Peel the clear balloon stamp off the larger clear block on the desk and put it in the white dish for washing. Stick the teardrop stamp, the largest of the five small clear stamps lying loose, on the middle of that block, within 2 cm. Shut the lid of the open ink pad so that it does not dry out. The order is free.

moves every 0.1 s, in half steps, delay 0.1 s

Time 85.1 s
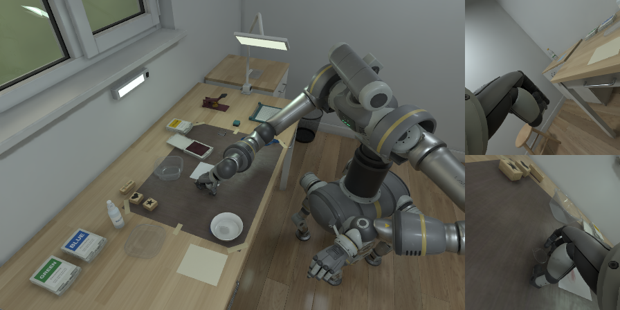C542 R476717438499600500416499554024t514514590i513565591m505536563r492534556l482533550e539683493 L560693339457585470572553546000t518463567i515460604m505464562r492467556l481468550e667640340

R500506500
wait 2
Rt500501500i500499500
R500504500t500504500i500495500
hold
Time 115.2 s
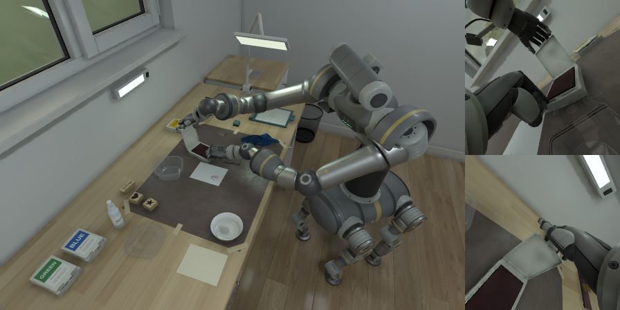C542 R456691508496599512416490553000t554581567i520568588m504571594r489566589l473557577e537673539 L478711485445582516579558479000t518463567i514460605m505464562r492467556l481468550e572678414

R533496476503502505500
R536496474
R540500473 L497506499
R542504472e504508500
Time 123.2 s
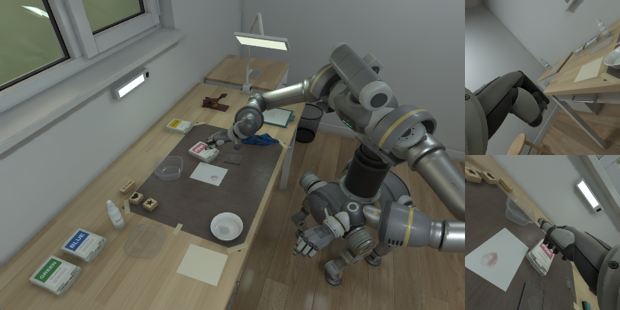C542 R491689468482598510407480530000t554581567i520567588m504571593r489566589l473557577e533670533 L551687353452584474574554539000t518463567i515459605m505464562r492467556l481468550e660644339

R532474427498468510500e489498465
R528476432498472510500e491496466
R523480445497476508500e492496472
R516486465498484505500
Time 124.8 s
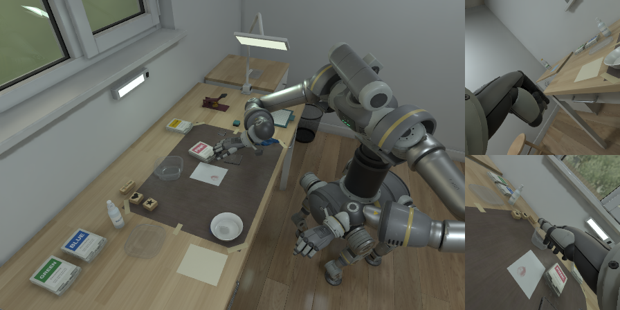C542 R497682449471596502404471503000t554581567i520567588m504571593r489566589l473557577e531670524 L552687353452584474574554539000t518463567i515459605m505464562r492467556l481468550e660645339

hold
hold
hold
hold
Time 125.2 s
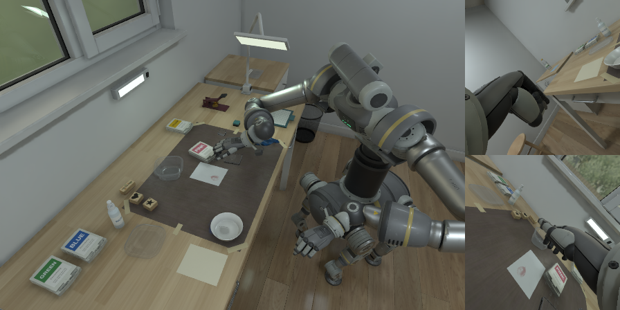C542 R498682449471596502404471503000t554581567i520567588m504571593r489566589l473557577e531670524 L552687353452584474574554539000t518463567i515459605m505464562r492467556l481468550e660645339

hold
hold
hold
hold
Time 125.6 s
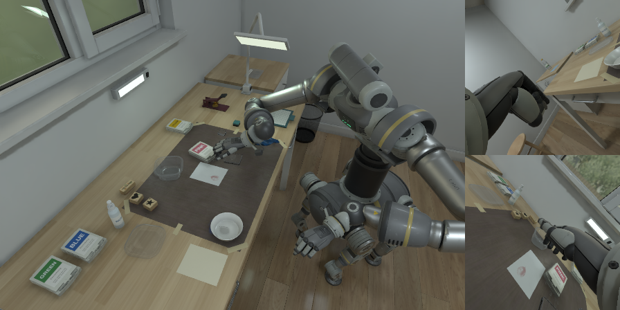C542 R498682449471596502404471503000t554581567i520567588m504571593r489566589l473557577e531670524 L552687353452584474574554539000t518463567i515459605m505464562r492467556l481468550e660645339

done
